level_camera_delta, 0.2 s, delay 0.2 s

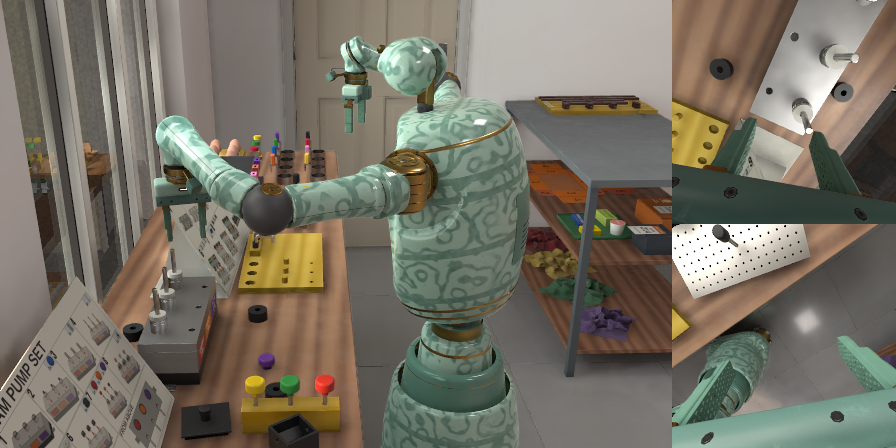R 56 554 2169, 0 100 0, 32 0 95, 110. L -318 607 1456, 0 100 1, -97 0 -26, 57. Base. Camera 807, 0 37 93, 100 0 0

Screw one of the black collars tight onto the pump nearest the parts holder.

R500500500 L565550510499524500500 B500500500
